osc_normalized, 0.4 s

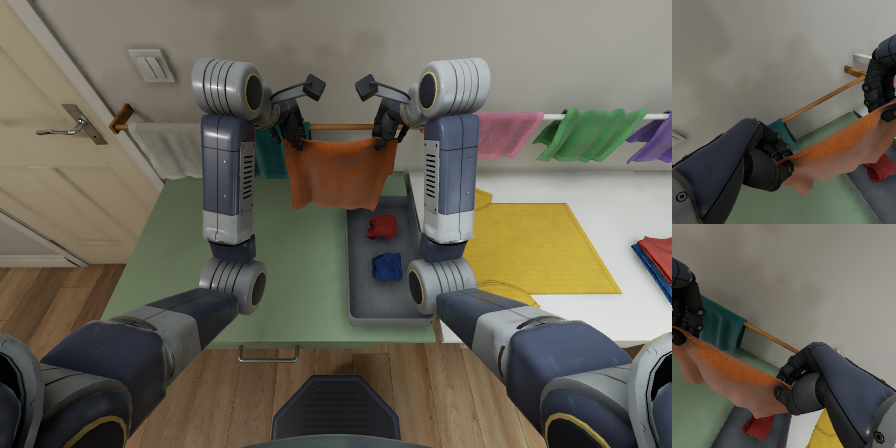R 580 -93 1179, 8 21 -98, 100 1 9, 2, tips 16 39 123, 21 56 125, 5 56 124, -12 59 120, -28 53 109. L 579 76 1179, 8 -21 -97, -100 0 -9, 1, tips 15 -40 123, 22 -55 125, 4 -55 124, -12 -58 120, -27 -52 108. Base. Head 0 55. Camera 107 -2 1559, 57 0 -82, 0 -100 0

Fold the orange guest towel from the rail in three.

[0.001, 0.006, 0.000, 0.000, 0.000, 0.000, 1.00, 0.000, 0.000, 0.000, 0.000, 0.000, 0.000, 0.000, 0.000, 0.000, 0.000, 0.000, 0.000, 0.000, 0.000, 0.000, 0.001, 0.007, -0.001, 0.000, 0.000, 0.000, 1.00, 0.000, 0.000, 0.000, 0.000, 0.000, 0.000, 0.000, 0.000, 0.000, 0.000, 0.000, 0.000, 0.000, 0.000, 0.000, -0.238, 0.631, 0.007, 0.000, 0.000]
